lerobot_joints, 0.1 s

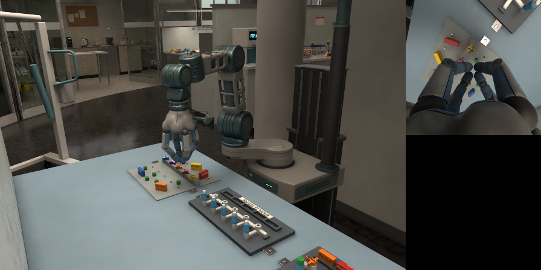R joints 34 -57 3 99 0 78 31, 506 39 101, 0 0 -100, 99 -13 0, 12, tips 0 -16 157, 15 0 157, 0 15 157, -14 0 157. Torso joints 495. Base. Camera 928 916 502, -47 -82 -32, -86 51 -3
{"j1.pos": 33.8, "j2.pos": -56.8, "j3.pos": 2.6, "j4.pos": 99.4, "j5.pos": -0.3, "j6.pos": 78.0, "j7.pos": 30.8, "grip.pos": 7, "thumb_x.pos": 0.0, "thumb_y.pos": -15.5, "thumb_z.pos": 157.0, "index_x.pos": 14.7, "index_y.pos": 0.0, "index_z.pos": 156.9, "middle_x.pos": 0.0, "middle_y.pos": 15.2, "middle_z.pos": 157.0, "ring_x.pos": -14.4, "ring_y.pos": 0.0, "ring_z.pos": 156.9, "t1.pos": 495.3, "forward.pos": 0.0, "left.pos": 0.0, "turn_left.pos": 0.0}

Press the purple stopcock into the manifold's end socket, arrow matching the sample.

{"j1.pos": 39.2, "j2.pos": -58.1, "j3.pos": 2.1, "j4.pos": 100.1, "j5.pos": -0.3, "j6.pos": 77.9, "j7.pos": 6.9, "grip.pos": 9, "thumb_x.pos": 0.0, "thumb_y.pos": -16.2, "thumb_z.pos": 157.3, "index_x.pos": 16.3, "index_y.pos": 0.0, "index_z.pos": 157.7, "middle_x.pos": 0.0, "middle_y.pos": 16.5, "middle_z.pos": 157.6, "ring_x.pos": -16.2, "ring_y.pos": 0.0, "ring_z.pos": 157.7, "t1.pos": 495.4, "forward.pos": 0.0, "left.pos": 0.0, "turn_left.pos": 0.0}
